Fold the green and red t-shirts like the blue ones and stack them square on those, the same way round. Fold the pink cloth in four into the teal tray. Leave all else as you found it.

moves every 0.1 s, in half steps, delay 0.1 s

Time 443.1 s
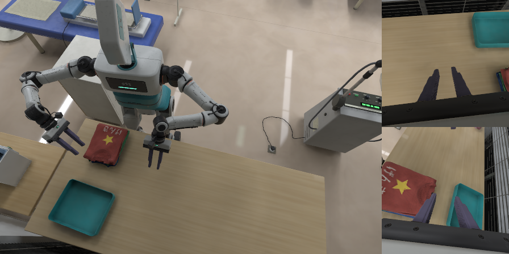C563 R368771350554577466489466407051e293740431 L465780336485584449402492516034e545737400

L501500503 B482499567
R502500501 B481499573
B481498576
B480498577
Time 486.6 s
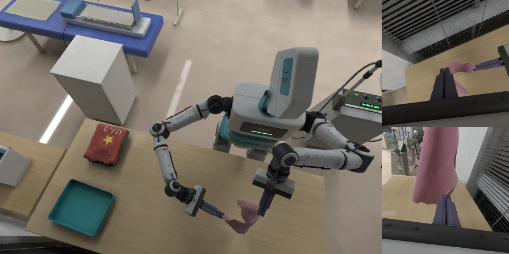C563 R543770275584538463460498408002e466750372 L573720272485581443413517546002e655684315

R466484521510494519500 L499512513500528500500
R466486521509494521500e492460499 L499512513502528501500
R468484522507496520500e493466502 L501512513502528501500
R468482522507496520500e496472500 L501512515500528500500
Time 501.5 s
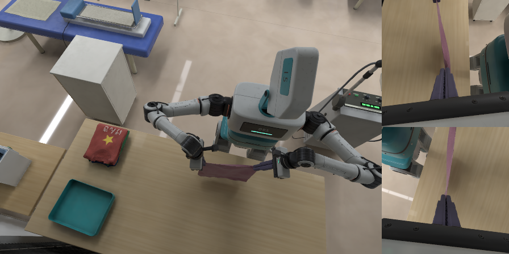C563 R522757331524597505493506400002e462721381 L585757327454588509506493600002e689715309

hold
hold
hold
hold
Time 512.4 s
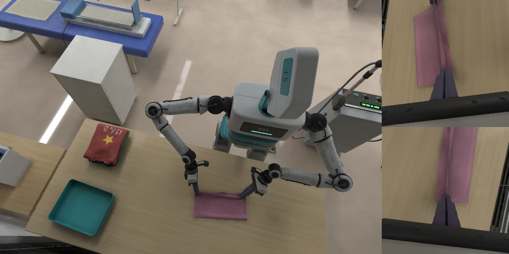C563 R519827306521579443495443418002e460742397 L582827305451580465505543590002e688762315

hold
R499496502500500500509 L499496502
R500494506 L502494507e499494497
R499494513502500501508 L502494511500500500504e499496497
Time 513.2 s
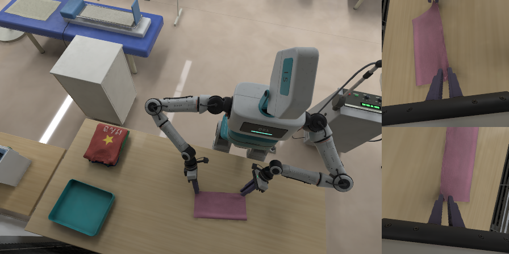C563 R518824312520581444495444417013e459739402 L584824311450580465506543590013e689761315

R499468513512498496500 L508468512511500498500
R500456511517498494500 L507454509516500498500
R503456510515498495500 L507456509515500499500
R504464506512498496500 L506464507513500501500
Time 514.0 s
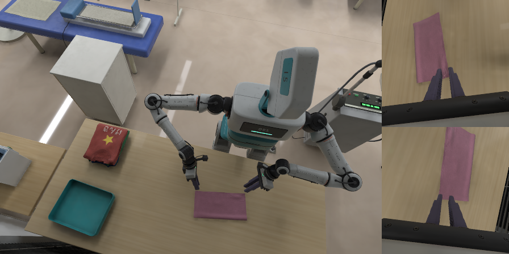C563 R518813315525586456494456410018e459735404 L586813313451584476506530595018e692753313

hold
hold
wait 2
R509498499501506498500 L501498492501508498500
R520494499503512497500 L505494482501516496504
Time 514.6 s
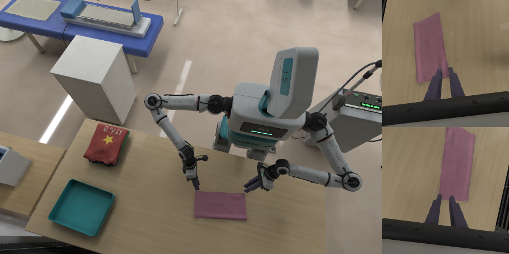C563 R518813315524586456493456410021e459735403 L586813313451584477507530595018e692752313

R531490497505520493500 L506492472501522496500
R538488495505526491503 L508490467502528494505e514456497
R544490498505528491500 L507490464502532494500
R545492496505528491504e505512448 L505490464504532495500
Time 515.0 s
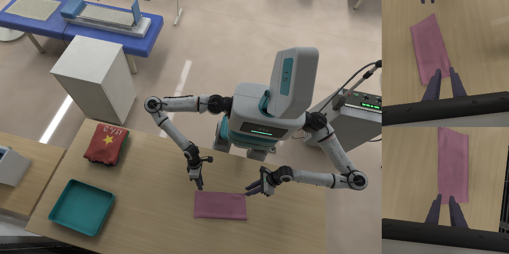C563 R525810314522587455477460411021e459738396 L587811307451586487525529592023e695744312

R545494496505528491500 L506494468504532495500
R545494496505528491500 L505494470502532494503
R546498496508528490500 L503496471502532494500
R545498494508528490503 L503496471503534493500
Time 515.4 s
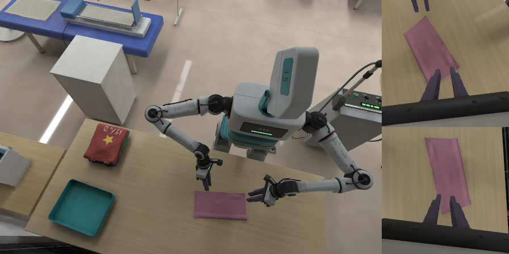C563 R535809313518587455456466417025e461742383 L588810300453588500548525584026e693740311

R545498494506528490500 L504500474503534493500
R547500495505528491500 L503500475502532494503
R547500495505526491500e530518432 L502500477502532494500
R546500492505528491500e534518434 L500500477500532494500
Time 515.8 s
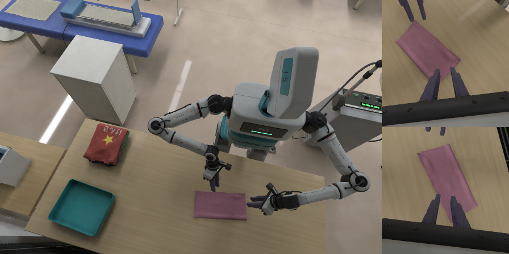C563 R546809312515588456437474427028e467747369 L589809294459590514568520571029e687740307

R545500489505530491500 L497500480500532494500
R547502490504530491503 L498502482500530494500
R547506488501530492500 L499508480498528493500
R547510488500530494500 L497512480498528495503
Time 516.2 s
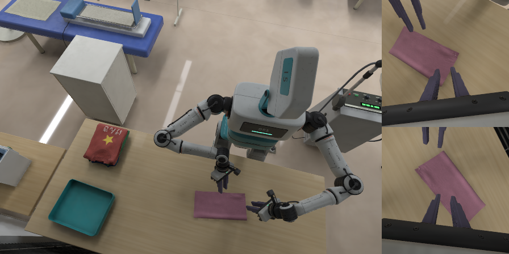C563 R556809310511589456421480442028e477753356 L589810290468592523583516553029e678740304

R547514488498532493500 L496516481498528495500
R547518488498532493500 L496518483496528494500
R547522488498532493500 L496522483496528494500
R548524486498532493500 L496526483496528494500
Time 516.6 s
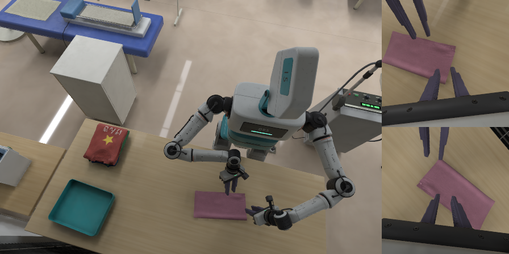C563 R566813307504588454409485462031e491762345 L588813286477593527593513533032e668741302

R550528487499532491500e566528468 L495530485498528493500
R552530488499532491503e564508462 L492532486498528493500
R549532489498530493500e565492459 L492534488496528494500
R547532488498530493500e564488462 L491534490496526494500
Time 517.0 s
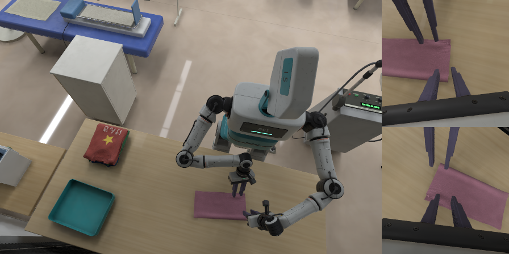C563 R577819305498588453401490486031e506765337 L586820283488594530599509512032e657744301

R540526490500524494500e554488471 L492528493498520495500
R529518492500518496500e538486478 L494520493497516497500
R514510497e520490488 L497510497
R504504500501502498500
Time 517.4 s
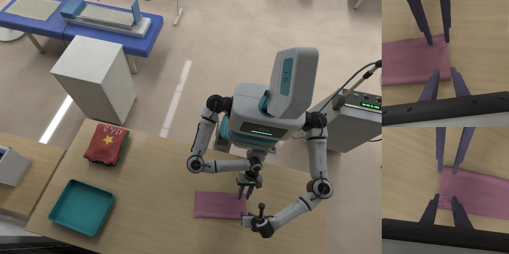C563 R585824303493588453400493503034e515762332 L585825281495595530600506497032e649745301

hold
R500500500 L501500498500500500500
hold
hold
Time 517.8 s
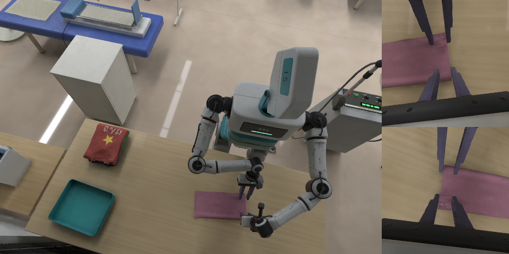C563 R585824302493588453400494503034e514762332 L585825281495595530600506497032e649745301

L499500502
hold
hold
R500502500 L501504498
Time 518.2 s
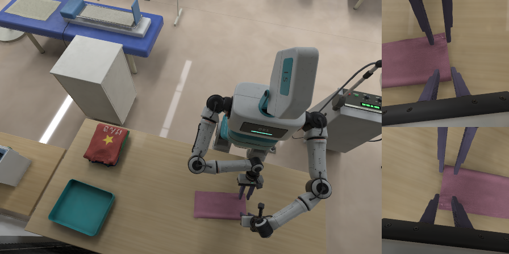C563 R585824303493588453400494503034e514763332 L585825281495595530600506497032e649745301

R501506498 L501506498
R501510498 L501510498
R503512499 L501512498
R503514499 L500514500
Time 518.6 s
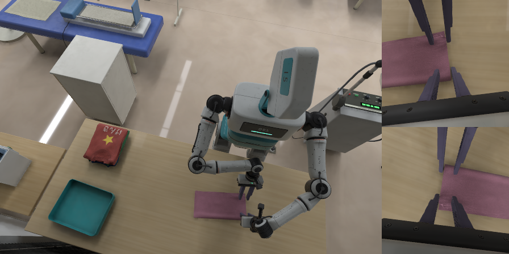C563 R585826302493588453400494503034e515763333 L585827281495595530600506497032e649746302

R501514498 L501512498
R501510498 L501510498
R501508498 L500508500
hold
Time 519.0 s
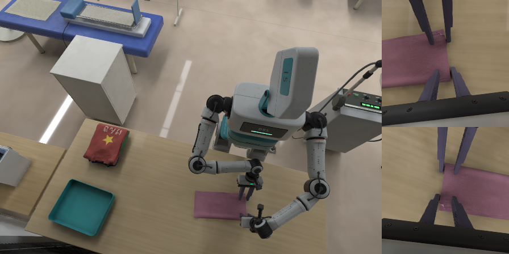C563 R585829302493588453400494503034e515764333 L585829280495595530600506497033e648747302

hold
R498502499500500500495 L497504501500500500497
R496502499500500500490 L496504500500500500492
R494502500 L494504500
R494502500500500500491 L491504501499500502487
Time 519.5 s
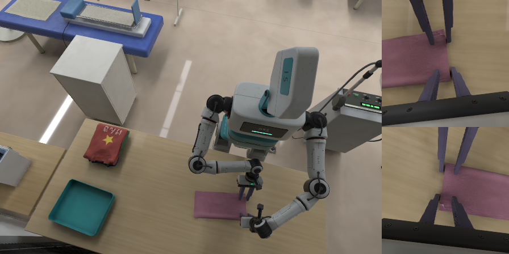C563 R585829302493588453400494503025e514764333 L585829280496595530600505497031e648747302

R496502500
R496502500500500500493 L496504500500500500493
R494502500 L494504500
R493504502502500501497 L496504500500500500497
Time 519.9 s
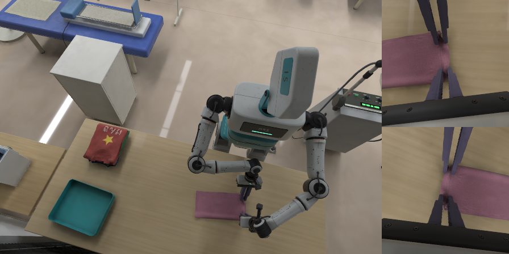C563 R584828302494588453400494503013e513764334 L583829281495595529600506497013e647747302

R493504502 L496506500
R493504502500502500497 L496506499500500500497
R491504501 L494506500
R491504501502500501500 L496506500500500500495
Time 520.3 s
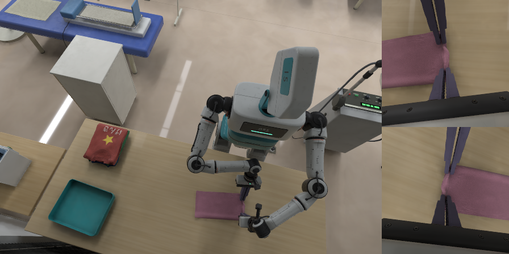C563 R583828302493588452400494503004e512764334 L582829281495595529600506497005e646747302

L494506500
R493504502
L496506500
hold
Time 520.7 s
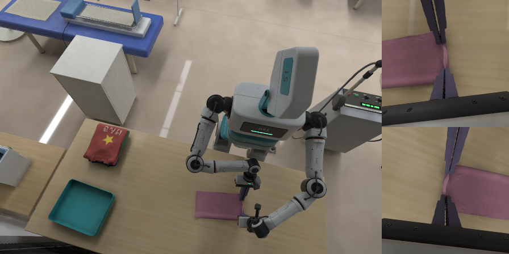C563 R582828302493588453400494503004e511764334 L582829281495595530600506497002e645747302

hold
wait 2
R497498501 L498500499
R496490500 L498492499
R494478500500500500495 L496480500
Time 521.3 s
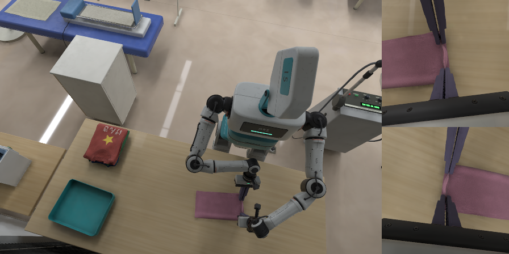C563 R582828302493588453400494503004e511763334 L581829281495595530600506497002e645747302

R494470500 L494472500
R494470500 L494468500
R494472500 L494470500
R496476500 L496476499
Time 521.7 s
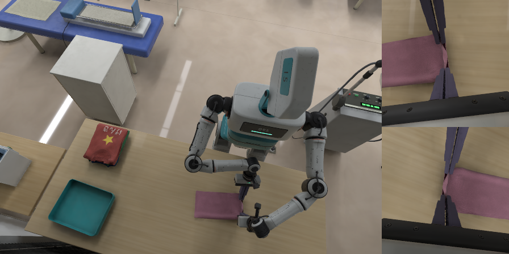C563 R580822302493588453400494503003e510761333 L580823281495595529600506497002e645744302

R497482501 L497482501
hold
L500498500
hold
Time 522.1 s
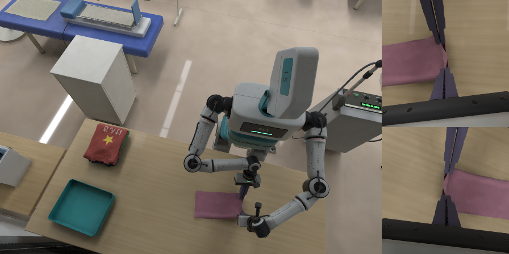C563 R580819302493588453400494503003e509760333 L579820281495595529600506497002e645743301

hold
R496490500 L496490500
R491478501 L489478500
R486466503 L484466502
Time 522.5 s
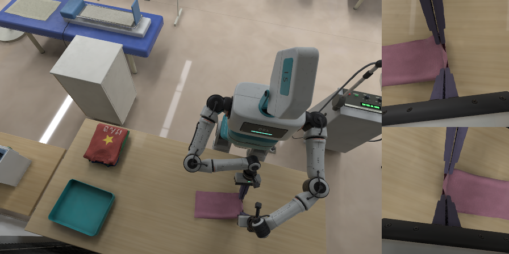C563 R579816302493588453400494503003e508758333 L578817281495595529600506497002e644742301

R481458504503500499500 L481458504501500498500
R480452503e479468498 L480452503503500499500
R478454502e481456495 L478452502
R480454503e483448494 L480452503
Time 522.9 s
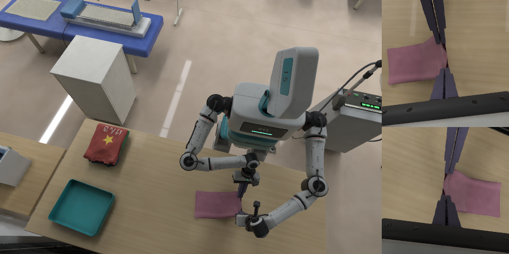C563 R575807303494588453400494503003e504752333 L574807281495595530600506497002e640737302

R480454503e482452497 L481452504
R480452503e482464502 L480452501
R479454505e483470504 L480454503
R478454502502500501500e479460505 L480452503501500498500
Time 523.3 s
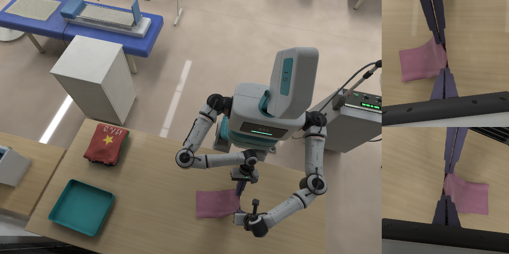C563 R570796303494588454400495503003e499743333 L570797282495595530600506497002e636732302

R480454503e479448505 L480454503
R484462502e488460504 L482462502
R490474503e492480503 L489474502
R494488500 L496486500502500501500
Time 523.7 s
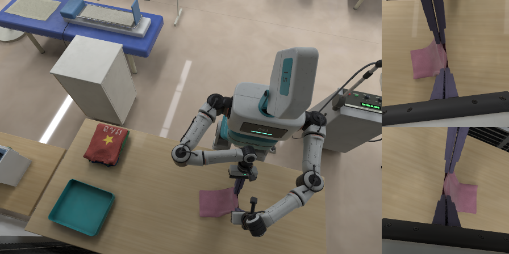C563 R567788304494589454400494503003e496735334 L566789283496595531600505497002e631728304

hold
R500500500
hold
L500500500
R500500500501500498500
